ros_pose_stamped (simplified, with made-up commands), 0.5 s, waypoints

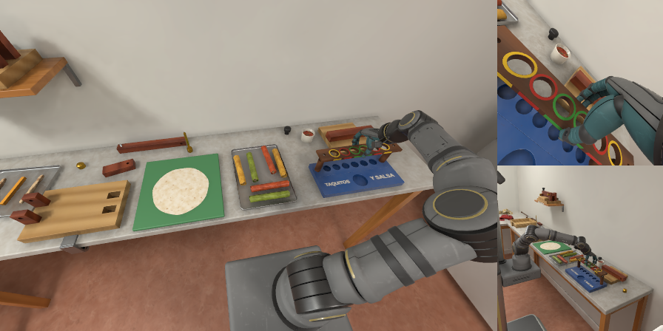R 450 -349 115, 0 0 -100, 100 1 0, 48, tips 13 8 104, 18 69 105, 3 69 105. Base. Head -10 50. Camera 15 144 630, 63 -11 -77, -17 -99 0
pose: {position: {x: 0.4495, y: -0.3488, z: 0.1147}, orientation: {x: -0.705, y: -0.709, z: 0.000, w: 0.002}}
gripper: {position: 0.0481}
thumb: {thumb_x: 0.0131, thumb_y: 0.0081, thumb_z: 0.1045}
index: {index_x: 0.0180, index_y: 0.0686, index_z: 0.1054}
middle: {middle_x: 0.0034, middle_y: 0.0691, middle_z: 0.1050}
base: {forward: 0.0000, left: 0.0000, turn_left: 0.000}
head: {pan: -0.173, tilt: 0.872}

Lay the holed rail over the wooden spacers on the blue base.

pose: {position: {x: 0.4499, y: -0.3486, z: 0.1019}, orientation: {x: -0.708, y: -0.706, z: -0.001, w: 0.000}}
gripper: {position: 0.0336}
thumb: {thumb_x: 0.0150, thumb_y: 0.0364, thumb_z: 0.0985}
index: {index_x: 0.0175, index_y: 0.0507, index_z: 0.1024}
middle: {middle_x: 0.0034, middle_y: 0.0582, middle_z: 0.1030}
base: {forward: 0.0000, left: -0.0006, turn_left: 0.000}
head: {pan: -0.171, tilt: 0.872}
